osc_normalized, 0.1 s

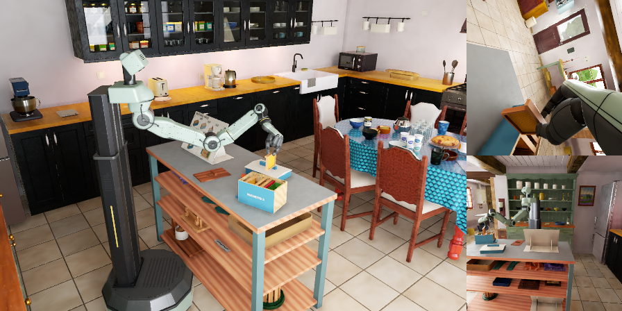R 781 -18 247, -26 -47 -85, 81 -58 7, 4, tips 19 40 148, 21 71 150, 8 54 76, -13 51 67. Base. Camera 554 -1878 1007, 1 92 -39, 100 -1 -1

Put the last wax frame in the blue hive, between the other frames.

[-0.043, -0.122, 0.044, 0.021, 0.022, -0.025, 1.00, 0.000, 0.000, 0.000, 0.000, 0.000, 0.000, 0.000, 0.000, 0.000, 0.000, 0.000, 0.000, 0.000, 0.000, 0.000]
